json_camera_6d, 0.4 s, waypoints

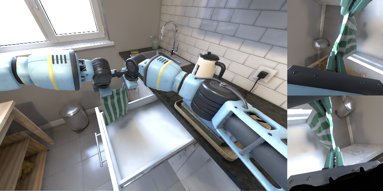R -113 -41 616, -40 45 80, -40 -87 28, 4. L -213 -9 577, -26 40 88, 40 88 -28, 4. Base. Head 0 42. Camera 1411, 0 -74 -67
{"right": {"position": [-0.113, -0.041, 0.616], "rotation": [-0.822, 0.208, -0.530, -0.403, -0.870, 0.284], "gripper": 0.004}, "left": {"position": [-0.213, -0.009, 0.577], "rotation": [0.880, -0.274, 0.388, 0.395, 0.875, -0.279], "gripper": 0.004}, "base": [0.000, 0.000, 0.000], "head": [0.001, 0.732]}

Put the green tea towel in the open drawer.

{"right": {"position": [-0.077, 0.088, 0.634], "rotation": [-0.822, 0.203, -0.532, -0.410, -0.860, 0.305], "gripper": 0.005}, "left": {"position": [-0.176, 0.120, 0.595], "rotation": [0.881, -0.268, 0.391, 0.398, 0.866, -0.302], "gripper": 0.000}, "base": [0.000, 0.000, 0.000], "head": [0.001, 0.731]}
